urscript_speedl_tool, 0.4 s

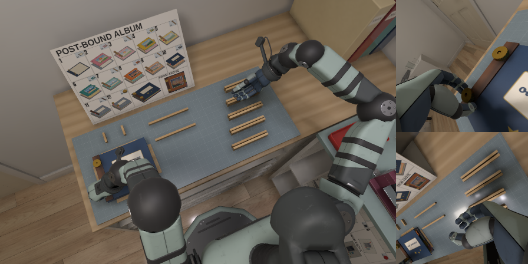R 126 764 441, -87 28 -40, 19 95 26, 17, tips 13 24 104, 17 54 105, 3 54 105, -11 55 102. L -293 891 144, 0 100 0, 95 0 32, 29, tips 13 -19 104, 20 -61 106, 6 -60 106, -9 -34 55. Base. Camera 952, 1 93 37, 100 -1 0

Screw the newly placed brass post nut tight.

speedl(in_tool([0.000, 0.000, 0.000, 0.00, 0.00, 0.00]), a=5) # right
rq_move(200) # right
set_thumb([0.000, 0.000, 0.000]) # right
set_index([0.000, 0.000, 0.000]) # right
set_middle([0.000, 0.000, 0.000]) # right
set_ring([0.000, 0.000, 0.000]) # right
speedl(in_tool([0.001, -0.001, -0.001, 0.01, 0.00, 0.04]), a=5) # left
rq_move(198) # left
set_thumb([0.000, -0.010, 0.000]) # left
set_index([0.000, 0.019, 0.000]) # left
set_middle([0.000, 0.018, 0.000]) # left
set_ring([0.000, 0.000, 0.000]) # left
set_base([0.000, 0.000, 0.000])
